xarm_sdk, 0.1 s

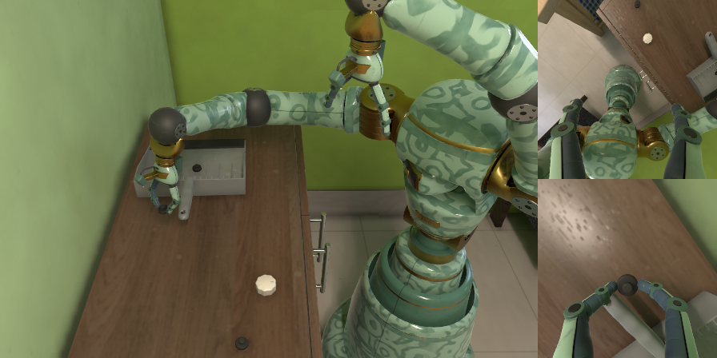R 508 -356 80, 26 5 -97, 17 -98 0, 19, tips 0 -15 96, 0 15 97. L 356 -43 365, 0 0 -100, 0 -100 0, 83, tips 0 50 96, 0 -49 97. Camera 830 263 725, -53 -54 -65, -71 71 -1
right.set_servo_cartesian([507.6, -356.3, 80.3, -179.9, -15.1, 9.9])
right.set_gripper_position(192)
right.move_thumb(0.0, -14.9, 96.1)
right.move_index(0.0, 14.7, 96.6)
left.set_servo_cartesian([355.6, -42.7, 365.5, -179.8, 0.2, 0.0])
left.set_gripper_position(850)
left.move_thumb(0.0, 49.7, 96.4)
left.move_index(0.0, -49.3, 96.7)

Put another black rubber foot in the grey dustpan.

right.set_servo_cartesian([468.3, -393.4, 91.2, -179.9, -15.0, 10.0])
right.set_gripper_position(43)
right.move_thumb(0.0, -13.6, 96.0)
right.move_index(0.0, 11.2, 95.7)
left.set_servo_cartesian([355.7, -42.6, 365.4, -179.9, 0.1, 0.0])
